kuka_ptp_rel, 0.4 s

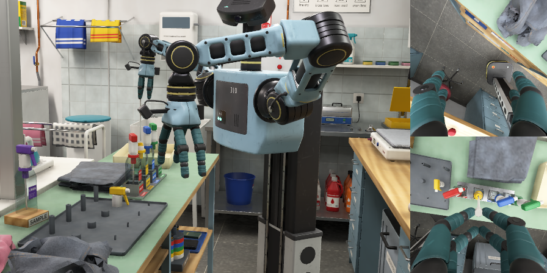R joints 69 124 -58 69 -82 103 -115, 129 -727 403, 7 -4 -100, -42 -91 1, 9, tips 19 -12 131, 19 13 131, -19 7 129, -19 -7 129. L joints -14 126 15 105 -56 80 -69, 429 367 362, 0 0 -100, 0 -100 0, 112, tips 19 66 131, 19 -66 131, -19 -66 131, -19 66 131. Torso joints 838. Base. Camera 848 1353 599, -43 -89 -16, -90 43 2

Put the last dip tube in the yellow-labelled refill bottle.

R: PTP_REL {A1 2.08, A2 2.08, A3 -10.09, A4 4.37, A5 2.46, A6 -8.26, A7 0.66}
R: GRIP(0.0)
L: PTP_REL {A1 -0.08, A2 0.03, A3 0.02, A4 0.03, A5 -0.01, A6 -0.08, A7 0.05}
